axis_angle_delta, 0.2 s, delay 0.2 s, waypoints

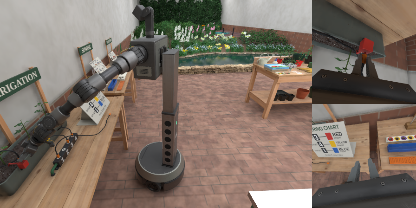R 503 -311 323, 63 36 -69, 51 -86 0, 24. L 525 855 170, 59 48 -65, -63 78 0, 13. Base. Camera -389 1220 831, 28 -83 -48, -95 -30 -3

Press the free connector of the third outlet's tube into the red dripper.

right position: 0.0 -0.1 -0.1; rotation: 0.88 -0.46 -0.10 0.4
left position: 0.0 0.0 -1.6; rotation: 0.77 0.44 0.45 0.1; gripper: 0.0
base: 0.0 0.0 0.0
